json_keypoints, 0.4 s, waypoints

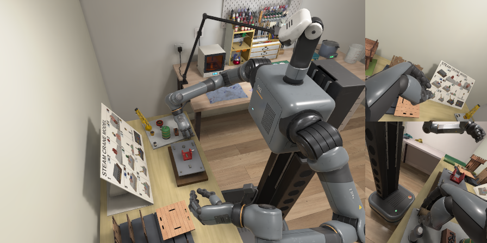R 378 -269 29, -25 -4 -97, -16 99 0, 19, tips 17 27 124, 25 61 125, 6 64 125, -13 40 66. L 438 263 295, 28 -88 -37, -92 -35 14, 4, tips 17 -36 124, 24 -57 125, 6 -57 125, -13 -57 121. Base. Camera 525 620 948, -9 -73 -68, -99 13 -1
{"right": {"points": [408.2, -265.2, 145.4, 380.9, -288.7, 29.3, 374.8, -250.3, 29.5], "thumb": [17.2, 27.1, 123.9], "index": [24.8, 61.0, 125.2], "middle": [5.6, 63.9, 124.5], "ring": [-13.1, 40.3, 66.2]}, "left": {"points": [403.8, 368.7, 340.3, 426.5, 258.4, 297.2, 448.6, 266.9, 293.7], "thumb": [17.0, -36.3, 123.7], "index": [24.4, -57.1, 124.6], "middle": [5.6, -56.5, 124.9], "ring": [-13.5, -57.2, 121.0]}, "base": [0.0, 0.0, 0.000]}

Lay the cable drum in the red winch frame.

{"right": {"points": [408.3, -265.2, 155.0, 379.5, -279.5, 39.0, 376.3, -259.5, 39.1], "thumb": [19.5, 53.8, 114.1], "index": [23.7, 47.6, 119.8], "middle": [5.6, 53.0, 119.4], "ring": [-13.1, 40.2, 63.7]}, "left": {"points": [403.9, 368.7, 340.2, 426.6, 258.4, 297.1, 448.7, 266.9, 293.7], "thumb": [17.0, -36.1, 123.0], "index": [24.3, -57.4, 124.7], "middle": [5.6, -57.1, 124.7], "ring": [-14.0, -57.9, 121.0]}}
